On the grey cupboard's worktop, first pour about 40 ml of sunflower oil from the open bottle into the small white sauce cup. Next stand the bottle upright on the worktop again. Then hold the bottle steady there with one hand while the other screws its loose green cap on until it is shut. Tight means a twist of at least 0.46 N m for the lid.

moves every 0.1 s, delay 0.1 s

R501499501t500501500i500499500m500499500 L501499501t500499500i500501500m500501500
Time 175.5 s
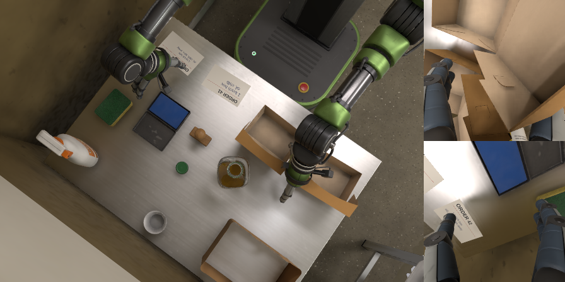C583 R461798335499600495416497446126t500425646i512574647m488574647e499717393 L550798269498600499475499403126t500575645i512426647m488426647e610735355

R502497497496501499500t500509500i500491500m500491500 L501494501t500491500i500509500m500509500
R503494490490503498500t500512500i500488500m500488500 L501485501t500488500i500512500m500512500
R505494486484506497500t500511500i500489500m500489500 L500471501t500489500i500511500m500511500
R507496485481507496500t500503500i500498500m500498500 L500456501t500489500i500511500m500511500
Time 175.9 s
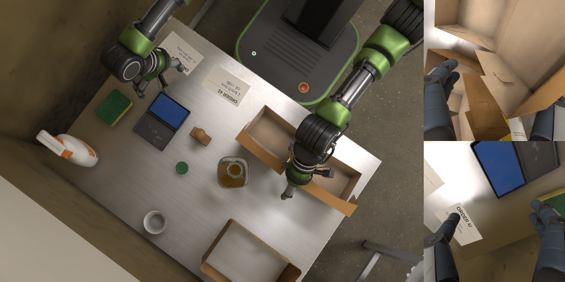C583 R461797333500599490415495448111t500435646i512564647m488564647e499718394 L550796269498600499475499403112t500566646i512436647m488436647e610735355

R509497488479508494500t500516502i500488502m500488502 L500443501t500489500i500511500m500511500
R510497489478508494500t500503500i500498500m500498500 L501435501t500489500i500511500m500511500
R511496492477508494500t500516501i500487501m500487501 L496432500501496503500t500489500i500511500m500511500
R512494494477508494500t500495498i500503498m500503498 L490433498502489509500t500489500i500511500m500511500
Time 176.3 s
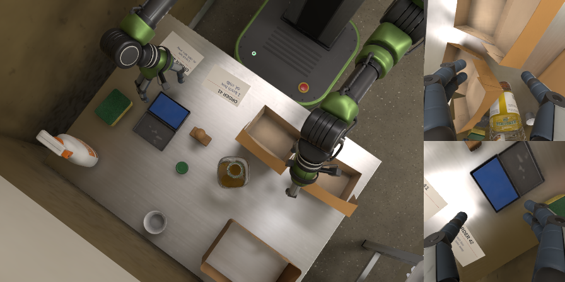C583 R463797328504595468410489457095t500444647i512556648m488556648e502723401 L550779269498600499475498403087t500553646i512448647m488448647e610735355

R512492496477508494500 L480436497505480516500t500489500i500511500m500511500
R512491497477507494500 L472440497507472522500t500496500i500503500m500503500
R513490498477507494500 L464443498509467526500t500484498i500513499m500513499
R513489499477507494500i500501500m500501500 L459446500511464529500t500496499i500503499m500503499
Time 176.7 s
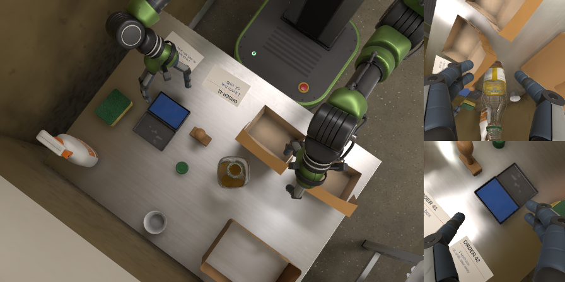C583 R467794326506584445406486468100t500441645i512558646m488558646e507729410 L543759268481598501497501400067t500543646i512458647m488458647e606733350

R513488500478508494500 L455449501512462530500t500484497i500514498m500514498
R513487500478508494500 L452451502513461531500t500505500i500497500m500497500
R514487500477508494500 L450454503515460531500t500506501
R514487500477508494500 L449456503516459532500
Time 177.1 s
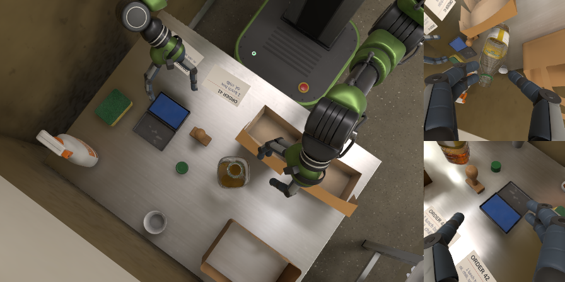C583 R471790325506568427403486479101t500440645i512559646m488559646e513733418 L528743269450587499534518408051t500534644i512466646m488466646e601730345

R514488500477507494500 L447458503518457532500
R514488499477507494500 L447461502519455532500
R514489498477507494500 L447465502520454532500
R514489497477507494500 L449470503521453531500
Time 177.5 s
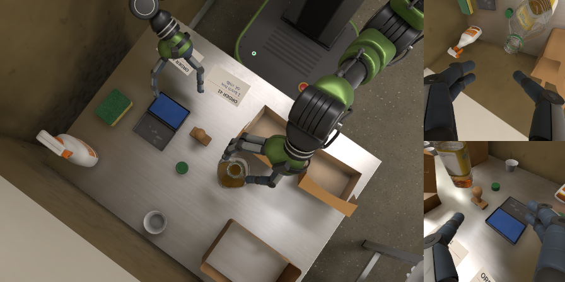C583 R475786324503547412401489490101t500440645i512559646m488559646e520736425 L511730269427566484559550437062t500540646i512461646m488461646e595727342

R514491497477507494500 L453475504521452531500
R513491496477507494500 L456479504522451530500
R514493495477508494500 L461485504522450528500
R513493493478508494500 L465488505522450527500
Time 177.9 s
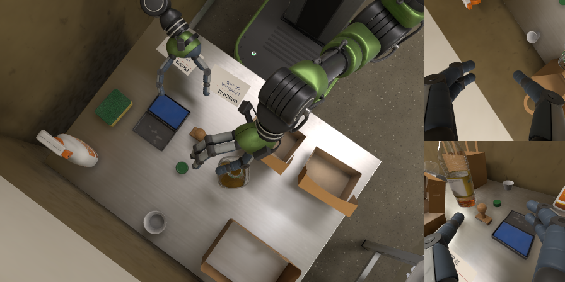C583 R479783323499524403400494500101t500440645i512559646m488559646e524737429 L495722269423548457558580484062t500540646i512461646m488461646e587724343

R511495494482506496500 L471492505522450527500
L476494506522449527500
R504498499494502499500 L482496506522449526500
L486497507522449526500
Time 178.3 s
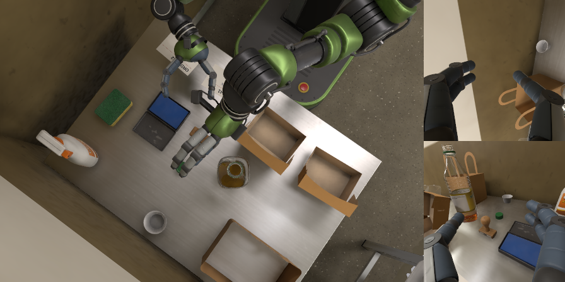C583 R482781321493506400400499507101t500440645i512559646m488559646e525738429 L486719270442541430528591530062t500540646i512461646m488461646e579720344

L490498507522449526500
L493498506522449526500
L496498507523449526500
L497498506523449526500
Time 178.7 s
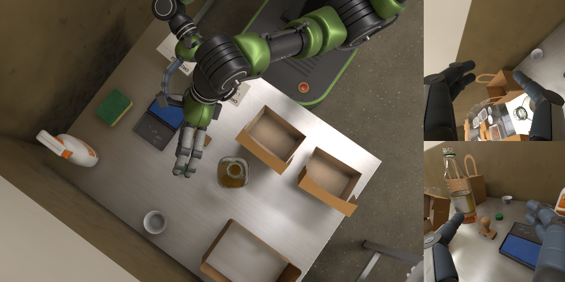C583 R482781321493505400400500507101t500440645i512559646m488559646e525738429 L482718271474548416479582553062t500540646i512461646m488461646e571715345

L497499507524449527500
L497499507524450527500
L496499507525450527500
L495498506525450527500
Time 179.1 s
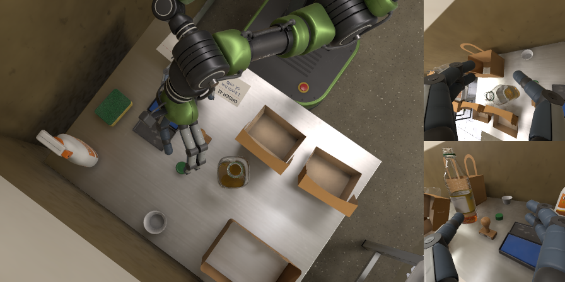C583 R482781321493505400400500507101t500440645i512559646m488559646e525738429 L481719273502565424430555546062t500540646i512461646m488461646e564708343

L493498505526450527500
L490498505527451527500
L487497504527451526500
L484497503528452526500
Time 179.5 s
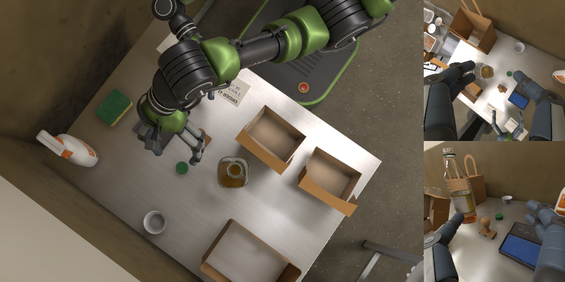C583 R482781321493505400400500507101t500440645i512559646m488559646e525738429 L479719275515586451403522510062t500540646i512461646m488461646e559701339

L487497502523461521500
L492497501515475514500
hold
hold
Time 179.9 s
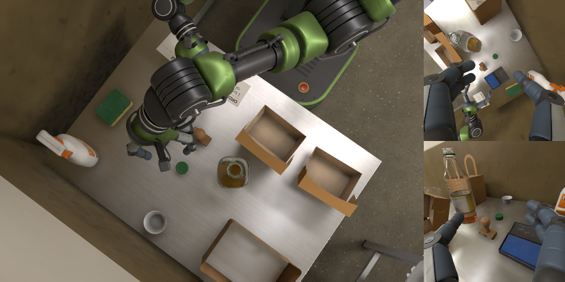C583 R482781321493505400400500507101t500440645i512559646m488559646e525738429 L474719276510597478404503473062t500540646i512461646m488461646e557694334

hold
hold
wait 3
R502498500 L503499501
L504499501
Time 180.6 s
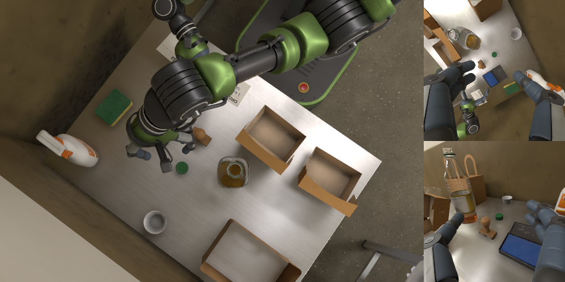C583 R482781321493505400400500507101t500440645i512559646m488559646e525738429 L474718276509597479404503472062t500540646i512461646m488461646e557694334

hold
R502499501
hold
hold
hold
